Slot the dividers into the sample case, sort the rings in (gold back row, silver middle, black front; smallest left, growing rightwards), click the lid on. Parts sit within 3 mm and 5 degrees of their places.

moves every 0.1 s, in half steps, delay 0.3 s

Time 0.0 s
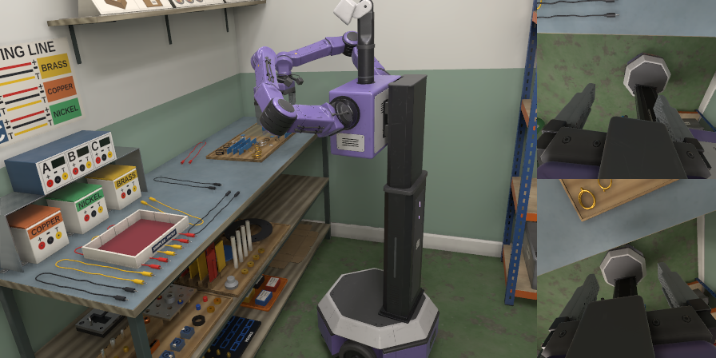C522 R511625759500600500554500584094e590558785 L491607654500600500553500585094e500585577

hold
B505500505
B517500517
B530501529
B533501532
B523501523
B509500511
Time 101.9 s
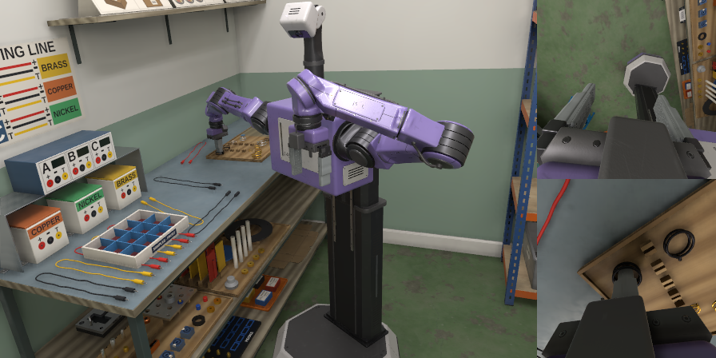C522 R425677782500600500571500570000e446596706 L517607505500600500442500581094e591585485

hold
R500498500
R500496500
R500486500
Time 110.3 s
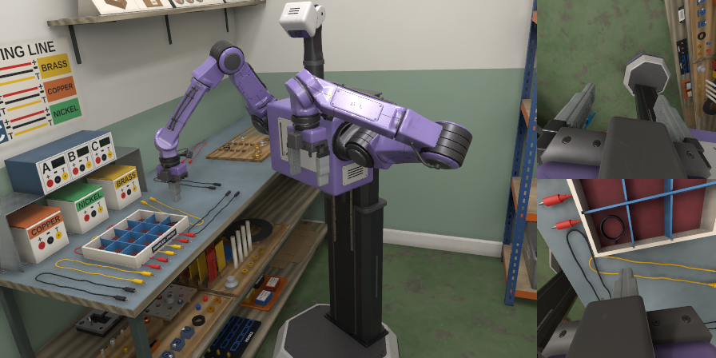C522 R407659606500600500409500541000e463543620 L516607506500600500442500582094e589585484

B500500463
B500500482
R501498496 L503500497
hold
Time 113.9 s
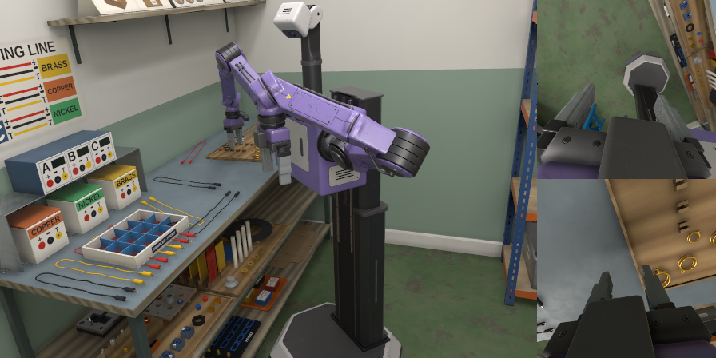C522 R450659755500600499556501583049e459552690 L496607513500600500459500591094e565584477

R558524578502532501500e507558559
R541532556502524501500e499554544
R529536536502516501500e496546532
R513530519
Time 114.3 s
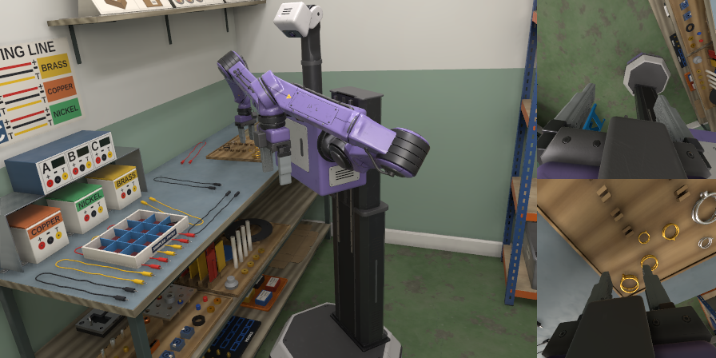C522 R463661773500600499574500567049e459562702 L496607513500600500459500591094e565584477

hold
R501506502
hold
hold
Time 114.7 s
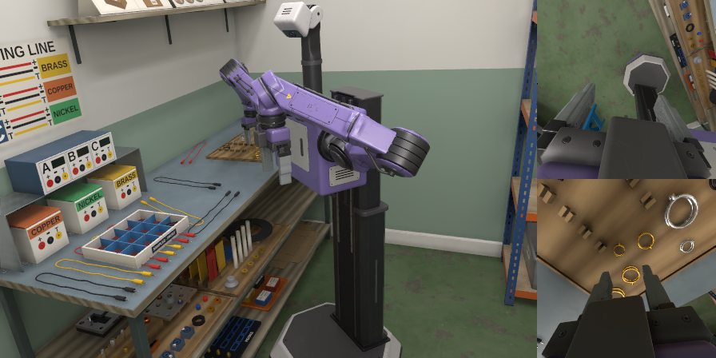C522 R469666780500600500581500559049e459570708 L496607513500600500459500591094e565584477

hold
R511508485
R521520473
R524532470
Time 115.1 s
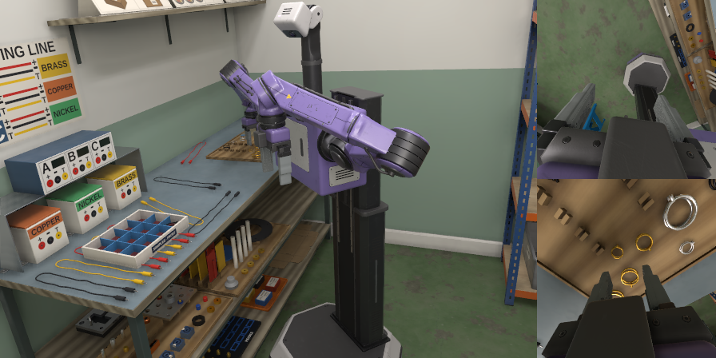C522 R469667781500600500581500558049e459570709 L496607513500600500459500591094e565584477

R520540475
R513540485
R506536494
R502522499
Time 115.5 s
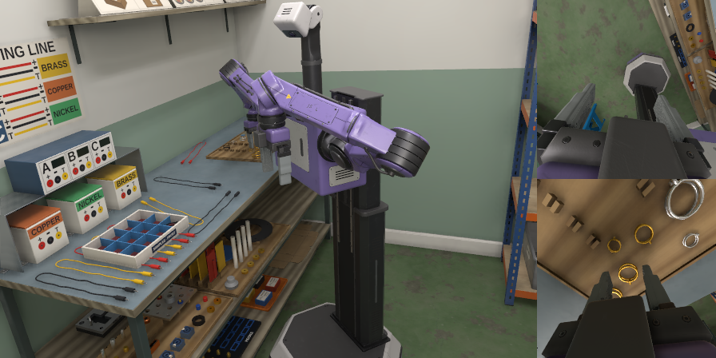C522 R472670777500600500581500558049e459569708 L496607513500600500459500591094e565584477

R500510500
hold
hold
hold
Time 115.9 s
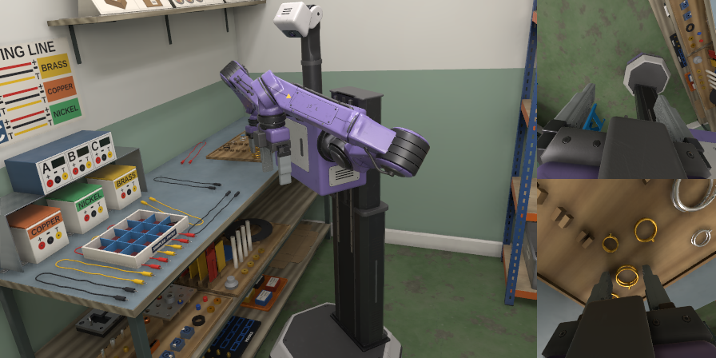C522 R473676776500600500581500558049e459571709 L496607513500600500459500591094e565584477

hold
R500500500500500500460
R500500500500500500460
R500500500500500500462
hold
R500498500
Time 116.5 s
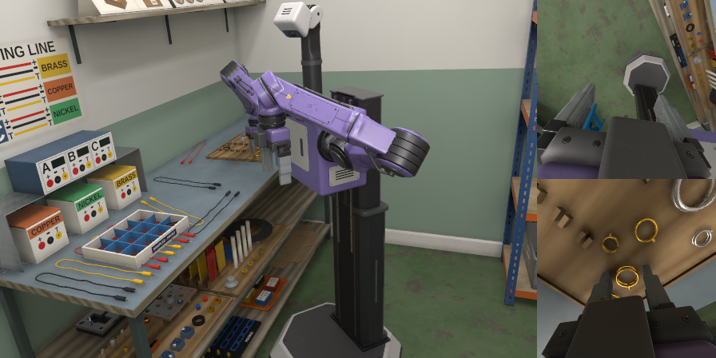C522 R473676776500600500581500558049e459571709 L496607513500600500459500591094e565584477

R500496500
R500486500
R501470498
R494450492500494500500
R484430478500484500500
R463426455498474499500
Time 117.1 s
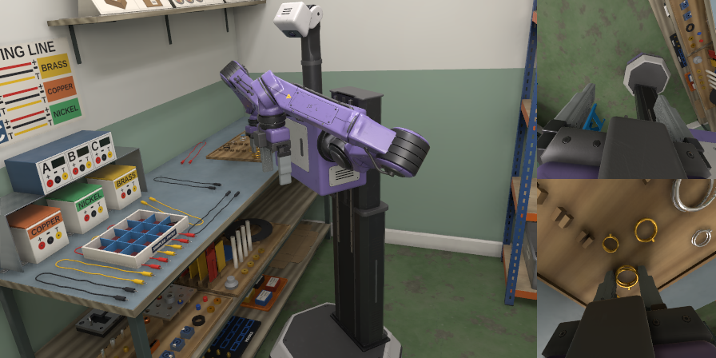C522 R473675776500600500581500558036e459571709 L496607513500600500459500591094e565584477

R441434428498468499500
R422452407498464499500e469446409
R411470394498460499500
R407484388498460499500
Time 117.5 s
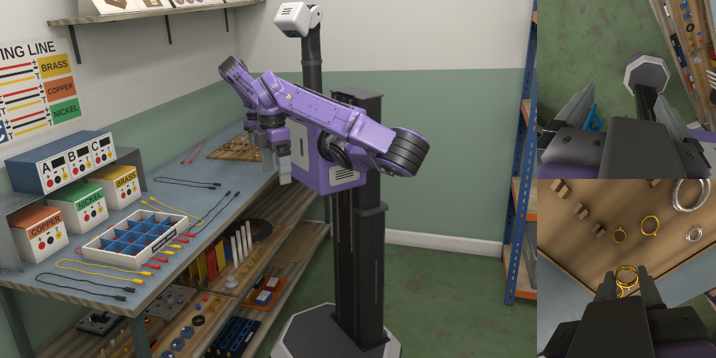C522 R471668774500600501578500562036e458564704 L496607513500600500459500591094e565584477

R405494385498458499500
R405498385498460499500
R406500384500458500500e484476409
R406500384500460500500e486482410
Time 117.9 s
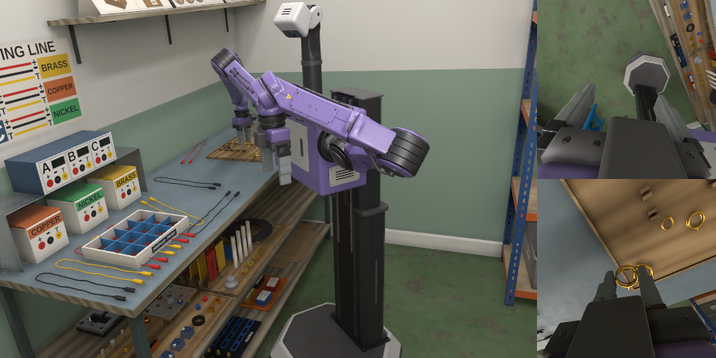C522 R457659757500600500562500578036e453556689 L496607513500600500459500591094e565584477

R406500384500460500500e489486413
R408502384498460499500e494490417
R408502382498460499500e499492420
R411502381498460501500e502494423
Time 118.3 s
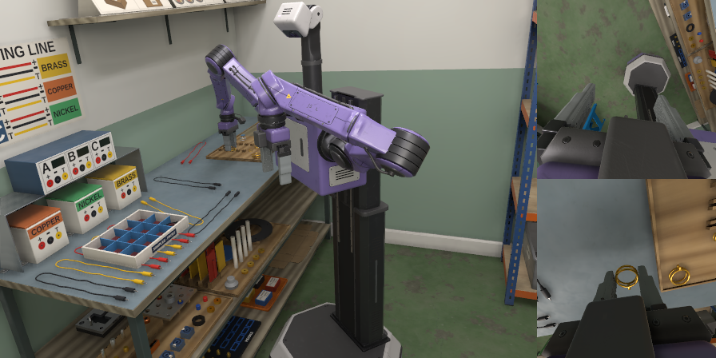C522 R442659738500600501542499591036e451551673 L496607513500600500459500591094e565584477

R414500378498460501500e504494424
R418500377498458501500e508496425
R421500374498458499500
R426500373500460500500
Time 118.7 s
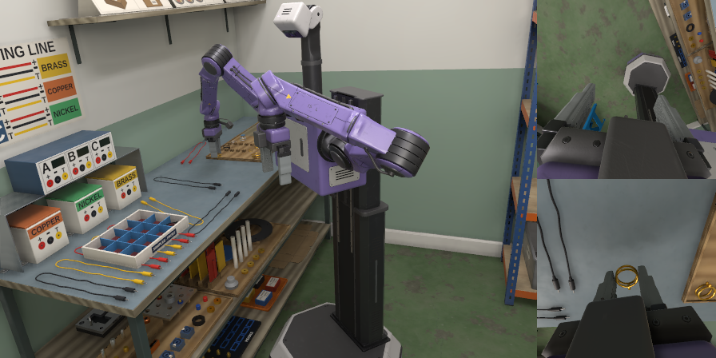C522 R429659722501600501524499597036e450550660 L496607513500600500459500591094e565584477

R429500370500460500500
R431500368498460501500
R434500365498460501500e513508437
R439500364498460501500e513512437
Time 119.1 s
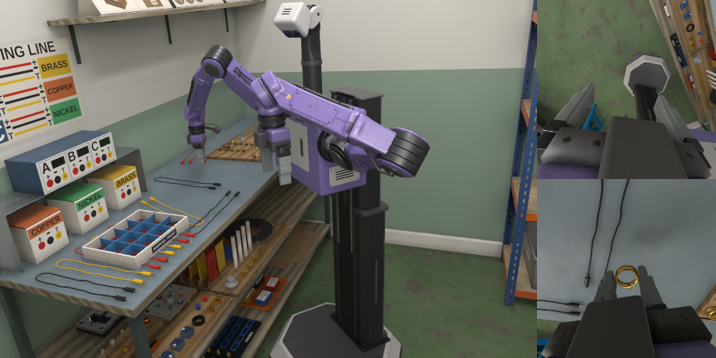C522 R416659702500600500501500600036e451550647 L496607513500600500459500591094e565584477

R441500365498460499500
R441498363498460499500
R441498363498460499500
R441500363499460502500
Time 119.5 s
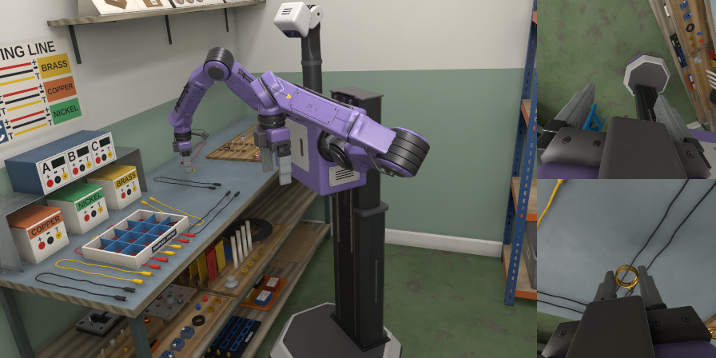C522 R404659677500600501476500597036e454551636 L496607513500600500459500591094e565584477

R443500364499460502500e499516475
R441500363499458502500e493514488
R441500363498460499500e485518493
R441500365498460499500
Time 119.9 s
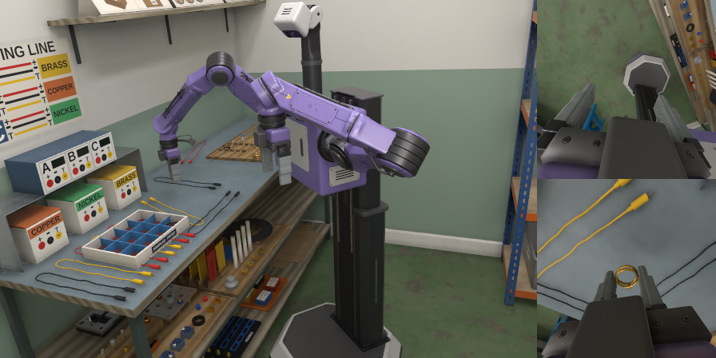C522 R394659655501600500454500589036e455554628 L496607513500600500459500591094e565584477

R443500365498460499500
R443500364499460502500
R443500364499460502500e468550488
R445502366499460502500e462560488
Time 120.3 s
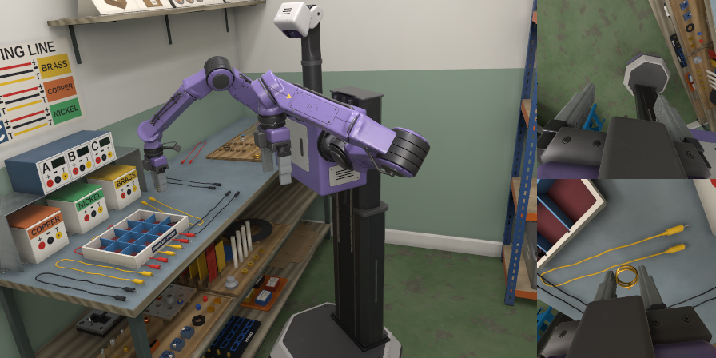C522 R385659633501600501435500576036e454557625 L496607513500600500459500591094e565584477

R447506373498462501500
R449512386498466501500
R456516399498470501500
R464524418499476502500
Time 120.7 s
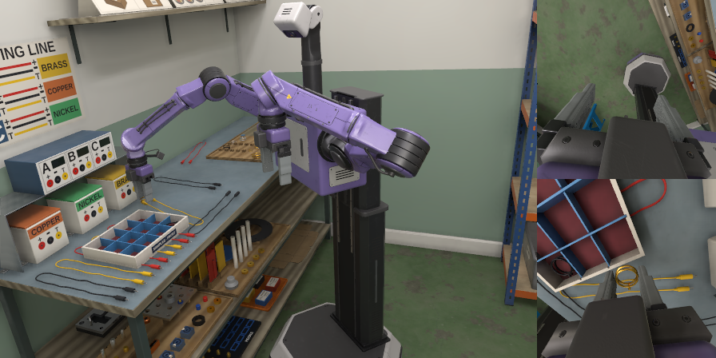C522 R376659611500600501419500559036e449565622 L496607513500600500459500591094e565584477

R476532441499484502500
R484530464
R493520483
R496510493
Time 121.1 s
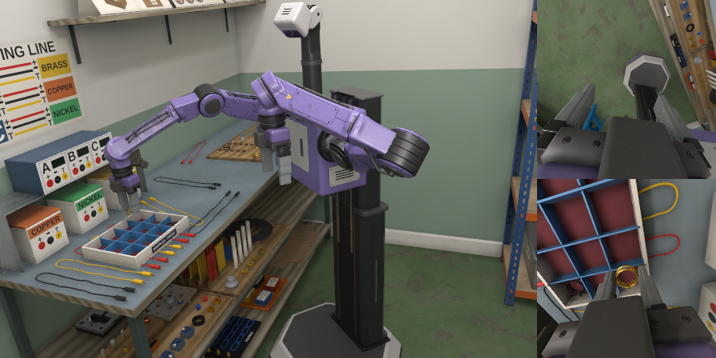C522 R368662593500600500410500544036e442579620 L496607513500600500459500591094e565584477

hold
hold
hold
R499516502
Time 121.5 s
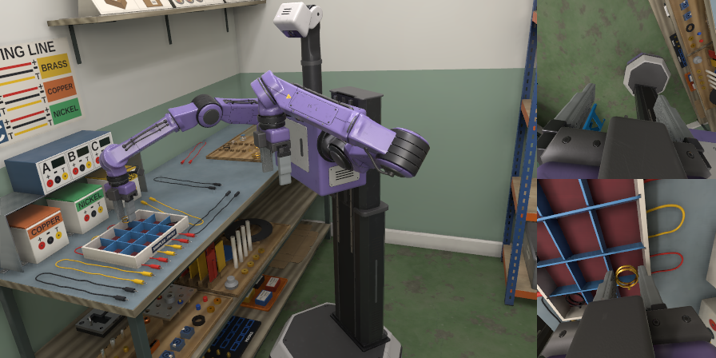C522 R366666588500600500409500541036e440585620 L496607513500600500459500591094e565584477

R499532502
R499548502
R499552502
R499546502
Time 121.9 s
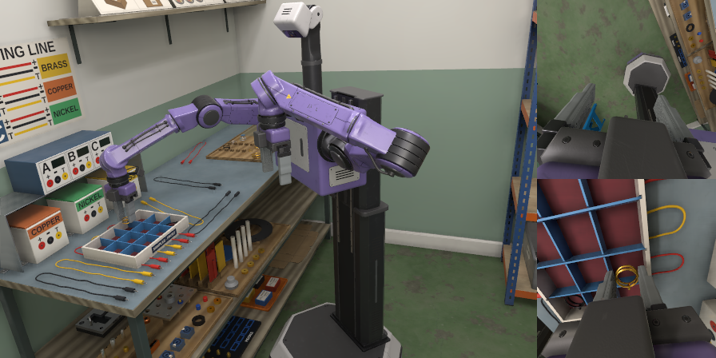C522 R366667588500600500409500541036e440586620 L496607513500600500459500591094e565584477

R500536500500500500500
R500522500
R500512500
hold
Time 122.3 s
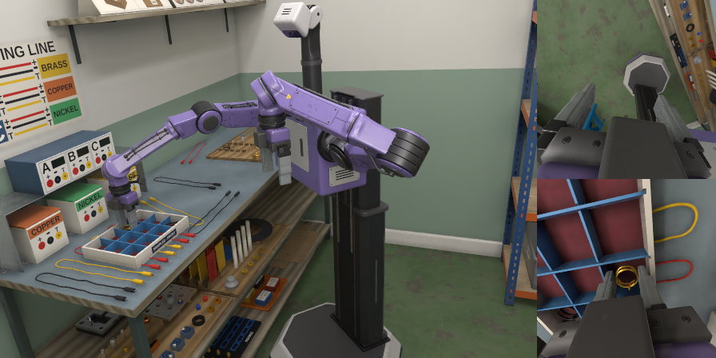C522 R366675588500600500409500541036e439591620 L496607513500600500459500591094e565584477

hold
hold
R500502500500500500510
R500502500500500500504
R500494500
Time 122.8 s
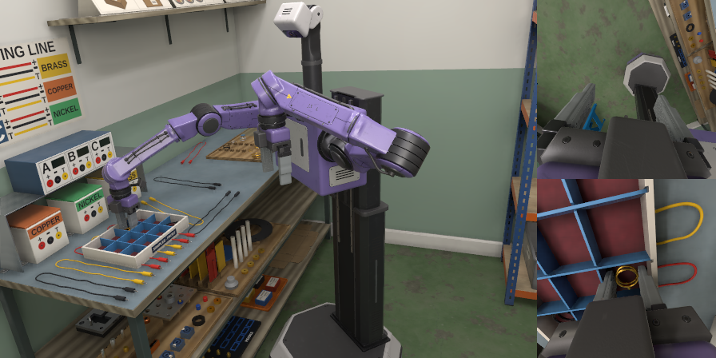C522 R366677588500600500409500541036e439593620 L496607513500600500459500591094e565584477

R500482500
R500462500
R502448501
R507436512
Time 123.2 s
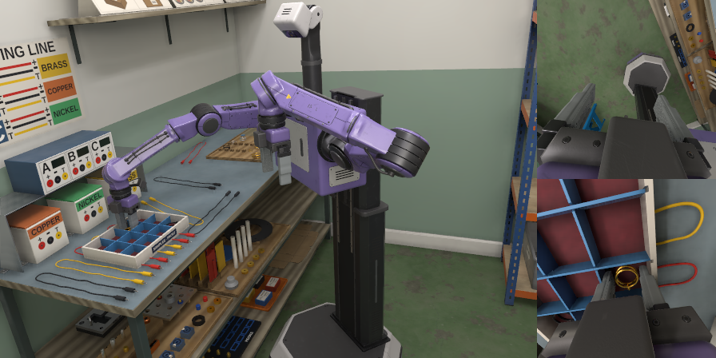C522 R366677588500600500409500541040e439593620 L496607513500600500459500591094e565584477

R515430534
R526434564e531402507
R539448598e539392516
R551466622e541394525
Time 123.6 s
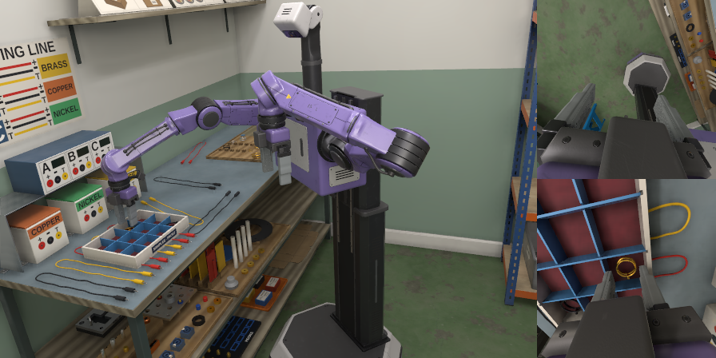C522 R367668589500600500409500541040e440587620 L496607513500600500459500591094e565584477

R555480634e538404534
R558490639501498498500e533416542
R559496641e528430546
R559498641
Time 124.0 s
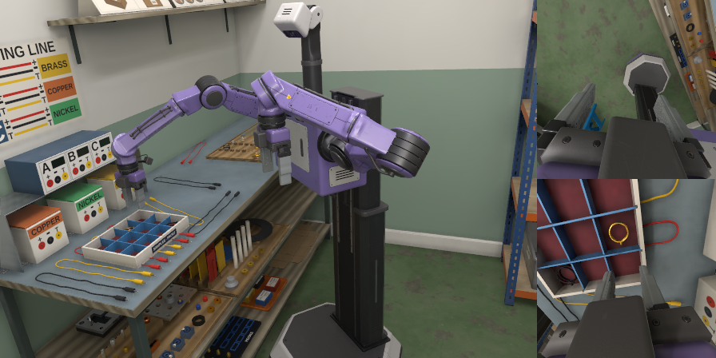C522 R373660605499600500409499541040e445571622 L496607513500600500459500591094e565584477

R559500641
R560500639
R560500639
R560500639
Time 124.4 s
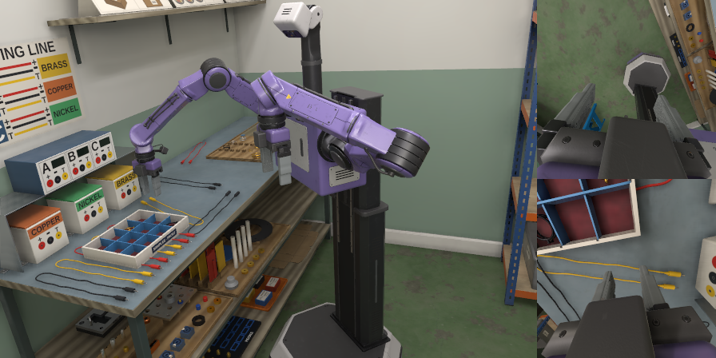C522 R382659627499600500408500540040e450558630 L496607513500600500459500591094e565584477

R558500639e514468563
R558502639
R558502639
R558500639
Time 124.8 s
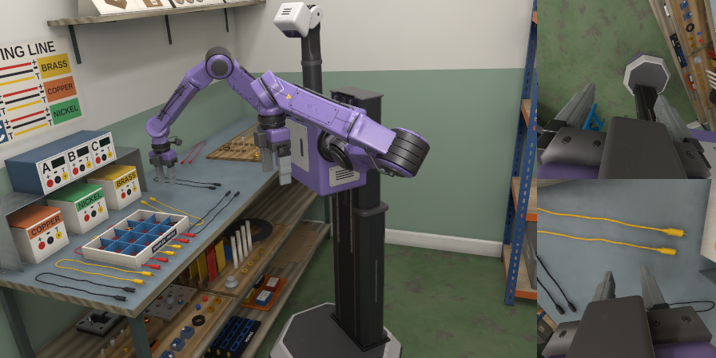C522 R391659650500600500408500540040e454550640 L496607513500600500459500591094e565584477

R558500639
R561500638
R566502635
R571500632e521490567
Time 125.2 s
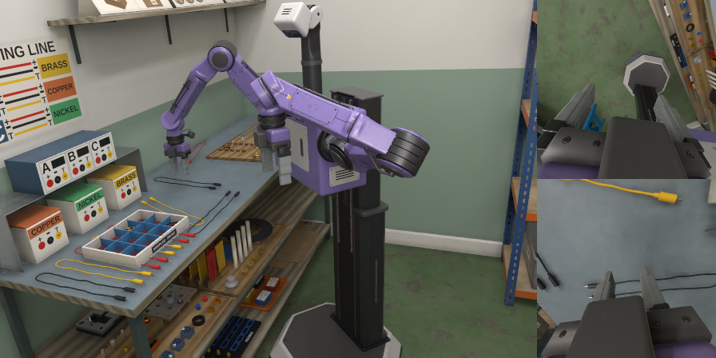C522 R400659673500600499408500540040e456545652 L496607513500600500459500591094e565584477

R576500630502498499500
R581500627
R586500622e529496557
R594500618e521498540
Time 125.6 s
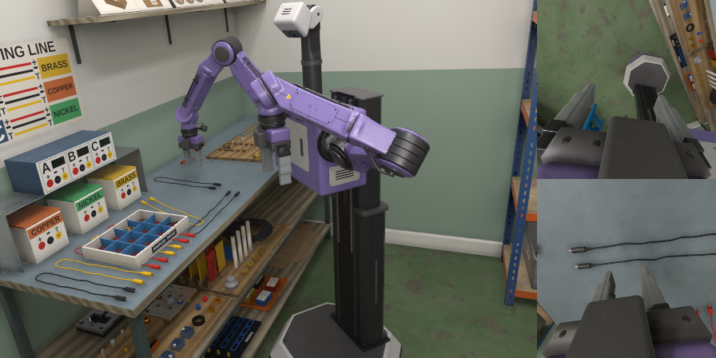C522 R410659695500600499408500540040e459543665 L496607513500600500459500591094e565584477

R600500612e509502524
R606500605e501504517
R611498601e495508515
R615498598e490512518
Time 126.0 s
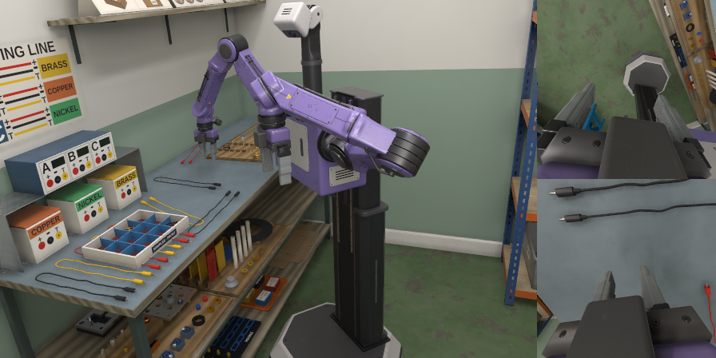C522 R424659715500600500408500539040e464542675 L496607513500600500459500591094e565584477

R618500594e487516523
R616504592e491520537
R612508586e502520549
R601514579501498498500e500524554
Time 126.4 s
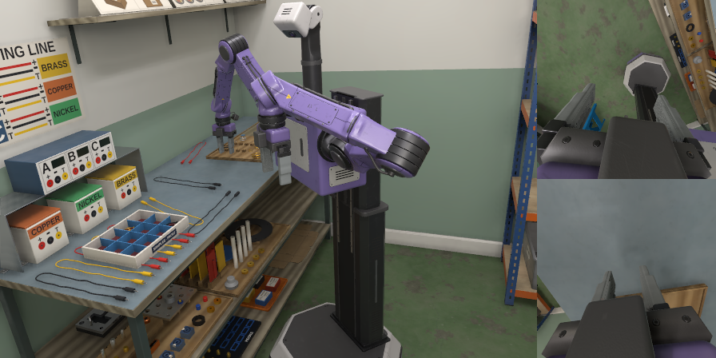C522 R442660731500600500408500539040e464543678 L496607513500600500459500591094e565584477

R590520567e504526556
R572528553e505526554
R549536538e508524548
R530534524e505520537
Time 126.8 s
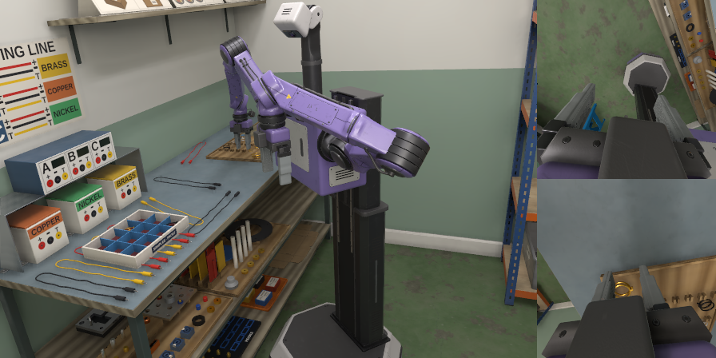C522 R460661745500600500408500539040e464546685 L496607513500600500459500591094e565584477

hold
hold
hold
hold
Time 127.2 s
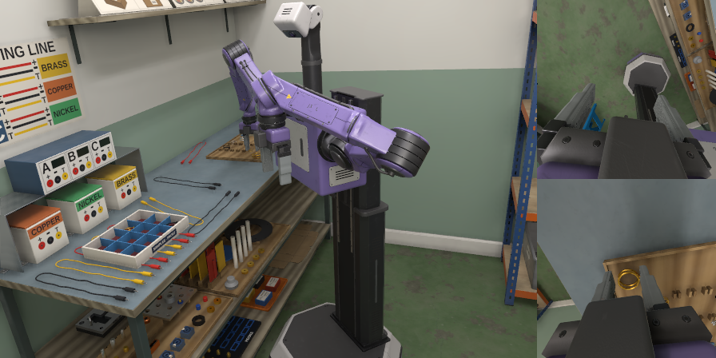C522 R468666751500600499408501538040e465550694 L496607513500600500459500591094e565584477

hold
R504506507500500500460
R507510517
R511516526
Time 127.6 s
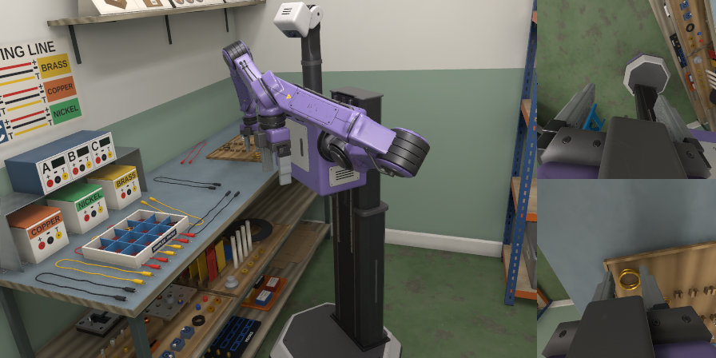C522 R468667751500600500408500538040e465550695 L496607513500600500459500591094e565584477

R513520531
R512530531e495530532
R510538528e486536531
R509540519e486536527
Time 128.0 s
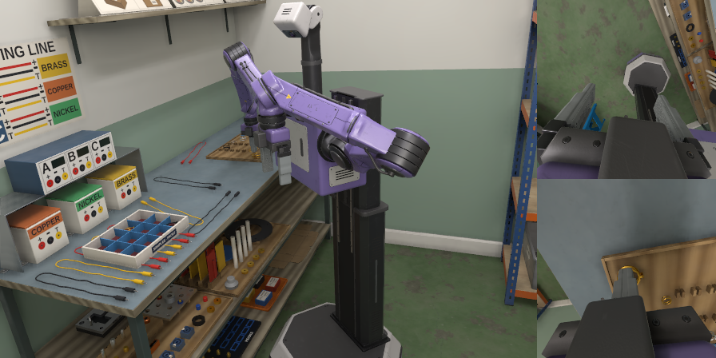C522 R470669754500600500408500538000e465552697 L496607513500600500459500591094e565584477

R505536510e492528520
R501524502e496516513
R500512500e498506506
Re499502502
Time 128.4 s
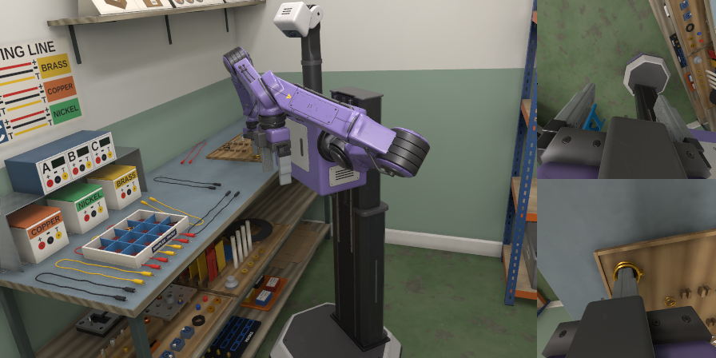C522 R471675759500600500408501538000e464557702 L496607513500600500459500591094e565584477

hold
hold
hold
R500500500500500500510
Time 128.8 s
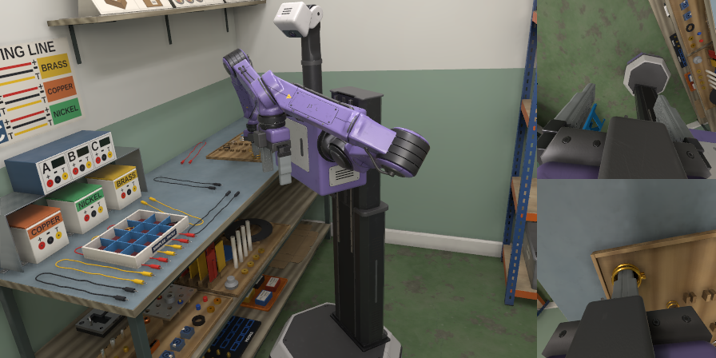C522 R471677759500600500408500538000e463559704 L496607513500600500459500591094e565584477

R500500500500500500509
hold
hold
R500498500
R500496500
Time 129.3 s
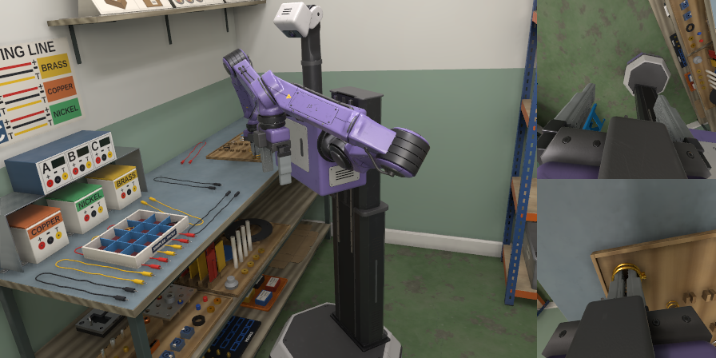C522 R471677759500600500408500538008e463559703 L496607513500600500459500591094e565584477

R500486500
R500470500
R495450494500506500500
R484430485500514500500
R462424466500522500500
R433432444500528500500e468462413
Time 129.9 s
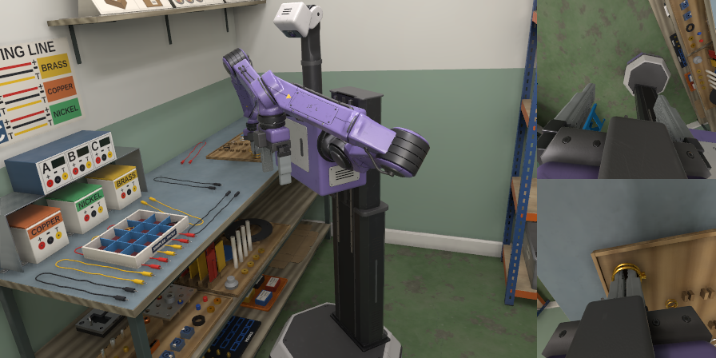C522 R471676759500600500408500538007e463558702 L496607513500600500459500591094e565584477

R413450423500532500500e460470404
R397468412500534500500e457480401
R392482407500534500500e458488404
R391492406498534501500e461496407
